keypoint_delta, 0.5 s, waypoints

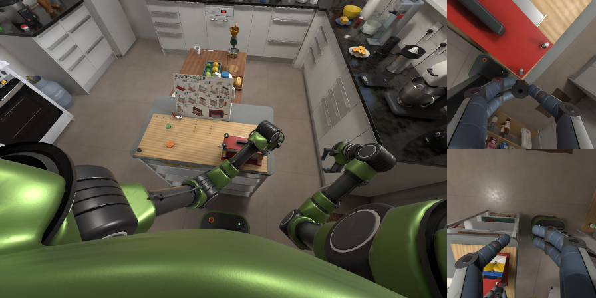R 487 663 272, 0 100 0, 2 0 -100, 36, tips 0 -27 145, 12 26 147, -12 26 147. L 242 723 371, 0 100 0, 91 0 42, 19, tips 0 18 145, 12 -18 146, -12 -18 146. Base. Head 8 62. Camera 1825, 0 88 47, 100 0 0

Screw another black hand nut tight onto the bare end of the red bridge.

R500500500500500505500500496t500500500i500500500m500500500 L496508522478501487504499500t500489496i500510497m500511496 B500500500
